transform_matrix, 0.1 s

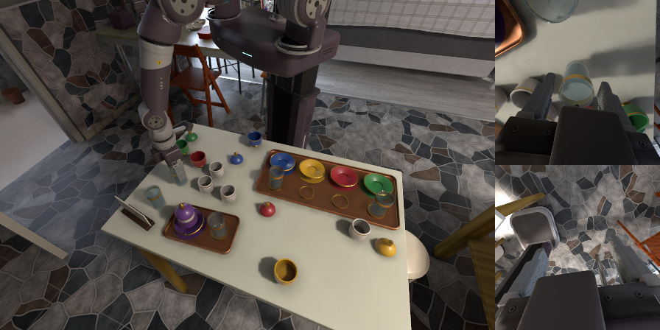R 278 -474 1098, 0 0 -100, 0 -100 0, 94. L 484 96 863, -1 0 -100, 0 -100 0, 65. Base. Camera 588 647 1433, -39 -54 -74, -79 62 -4
right matrix: 1.000 0.000 -0.002 0.278 0.000 -1.000 0.002 -0.474 -0.002 -0.002 -1.000 1.098; gripper: 0.094
left matrix: 1.000 -0.002 -0.010 0.484 -0.002 -1.000 -0.001 0.096 -0.010 0.001 -1.000 0.863; gripper: 0.065
base: 0.000 0.000 0.000

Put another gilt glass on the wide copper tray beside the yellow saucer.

left matrix: 1.000 -0.002 -0.010 0.483 -0.002 -1.000 -0.001 0.096 -0.010 0.001 -1.000 0.863; gripper: 0.036
